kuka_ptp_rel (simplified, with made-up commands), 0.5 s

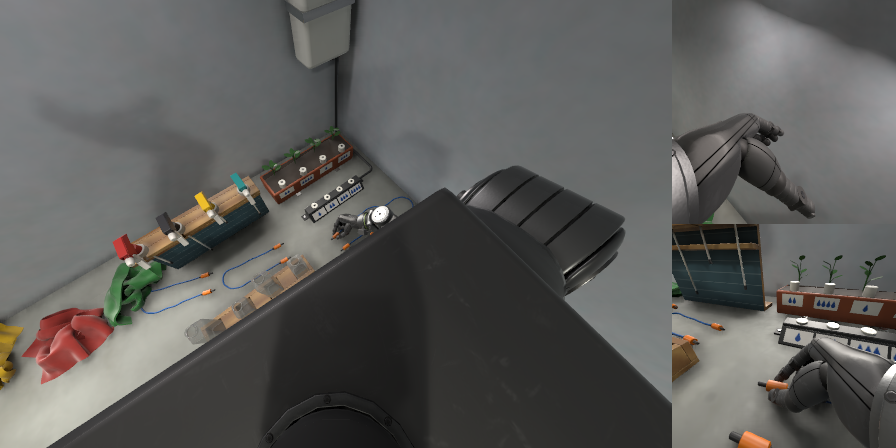R joints -14 14 4 75 79 -45 -39, 355 -206 12, -4 63 -78, 100 7 0, 3, tips 13 26 105, 15 46 106, 5 37 61, -8 34 54, -18 33 49. L joints 47 95 -6 143 61 -67 139, 434 282 710, 77 -56 -31, -60 -80 -3, 81, tips 13 10 103, 18 -89 104, 3 -89 105, -11 -90 102, -24 -88 86. Torso joints 916. Base. Head -34 66. Camera 101 -32 783, 34 -23 -91, -56 -83 0

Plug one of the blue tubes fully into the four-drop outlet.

R: PTP_REL {A1 -0.85, A2 0.40, A3 -0.07, A4 2.19, A5 -0.87, A6 -0.11, A7 1.96}
R: GRIP(0.0)
R: SET_thumb({thumb_x 1.3, thumb_y 0.9, thumb_z -0.4})
R: SET_index({index_x -0.3, index_y -0.9, index_z -0.3})
R: SET_middle({middle_x 0.0, middle_y 0.1, middle_z -3.2})
R: SET_ring({ring_x 0.1, ring_y -0.1, ring_z -2.4})
R: SET_little({little_x 0.1, little_y 0.5, little_z -2.7})
L: PTP_REL {A1 0.10, A2 0.12, A3 -0.14, A4 0.01, A5 0.02, A6 0.10, A7 0.06}
